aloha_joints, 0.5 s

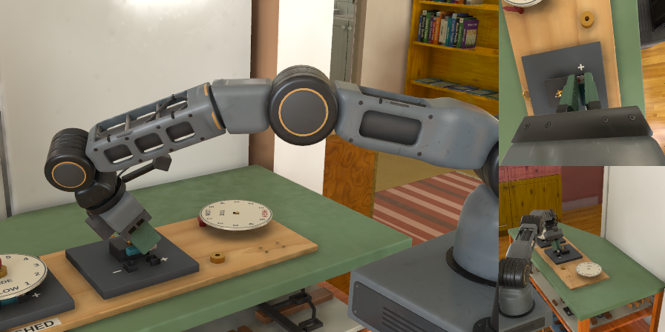R joints -51 70 41 -20 97 -34, 454 384 75, -2 -58 -82, -100 4 0, 12. Torso joints 504. Base. Camera -388 815 523, 75 -57 -33, -60 -80 2
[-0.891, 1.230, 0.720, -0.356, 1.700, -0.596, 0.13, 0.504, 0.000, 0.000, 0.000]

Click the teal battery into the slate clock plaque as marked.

[-0.888, 1.255, 0.719, -0.347, 1.668, -0.580, 0.00, 0.504, 0.000, 0.000, 0.000]
